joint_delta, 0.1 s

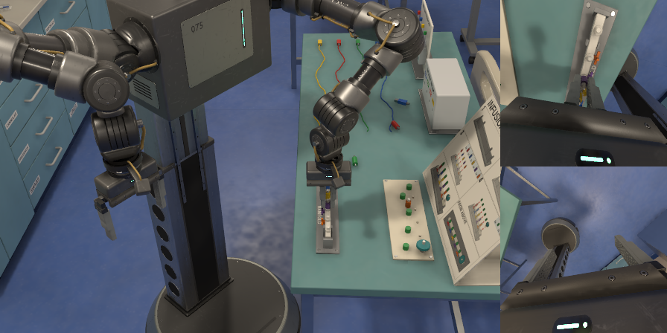R joints -19 123 17 139 -62 16 153, 334 -425 342, 0 0 -100, 0 -100 0, 110. L joints 87 6 -127 109 -55 -14 -39, 396 93 70, 0 0 -100, -75 -66 0, 13. Torso joints 891. Camera 1141 -855 1138, -58 53 -62, 71 70 -6

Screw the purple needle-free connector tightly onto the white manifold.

R500499500501500498500500 L502497495498507505190487 T501
